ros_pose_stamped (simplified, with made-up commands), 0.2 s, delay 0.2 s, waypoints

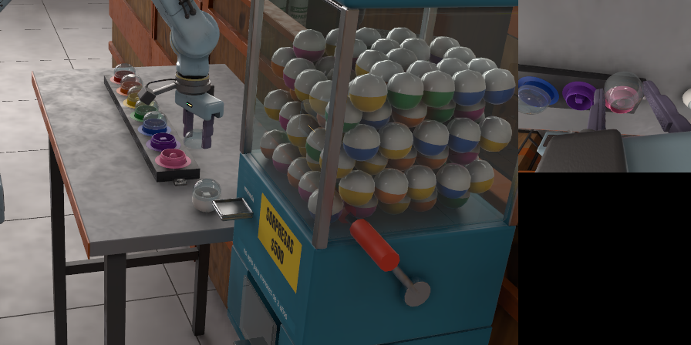R 541 -12 63, 0 0 -100, 34 -94 0, 49. Base. Camera 111 -1442 703, 34 83 -43, 94 -34 8
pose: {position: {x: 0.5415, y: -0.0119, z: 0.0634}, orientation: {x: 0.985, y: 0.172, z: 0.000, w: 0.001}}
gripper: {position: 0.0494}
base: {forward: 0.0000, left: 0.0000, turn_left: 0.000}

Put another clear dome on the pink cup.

pose: {position: {x: 0.4928, y: -0.0251, z: 0.0647}, orientation: {x: 0.984, y: 0.179, z: -0.003, w: 0.001}}
gripper: {position: 0.0460}
